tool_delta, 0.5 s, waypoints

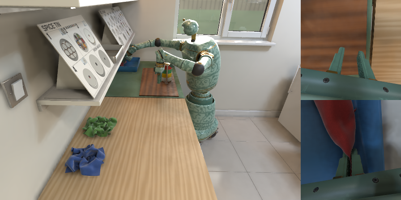R -300 641 2055, -59 81 1, -81 -58 6, 6. L 81 567 1376, 0 100 0, -31 0 -95, 29. Base. Camera 676, 1 47 88, 100 -2 0

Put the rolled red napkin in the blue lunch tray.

R500500503500500500499 L501500501 B500500500
